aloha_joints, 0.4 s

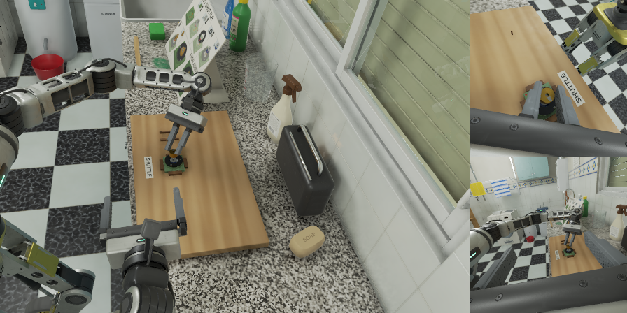R joints 58 32 -13 98 124 -82 143, 417 -106 1227, -11 99 -7, 99 11 8, 110. L joints 85 51 -82 61 -48 106 -102, 462 278 982, -37 -64 -67, -87 50 0, 23. Torso joints 376. Base. Camera 481 -556 1798, 14 70 -70, 99 -8 11
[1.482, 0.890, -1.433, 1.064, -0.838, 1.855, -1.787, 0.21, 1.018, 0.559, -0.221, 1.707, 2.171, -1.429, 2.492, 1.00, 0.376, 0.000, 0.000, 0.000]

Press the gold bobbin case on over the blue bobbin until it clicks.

[1.469, 0.888, -1.435, 1.057, -0.844, 1.848, -1.801, 0.00, 1.018, 0.559, -0.221, 1.707, 2.171, -1.429, 2.492, 1.00, 0.376, 0.000, 0.000, 0.000]
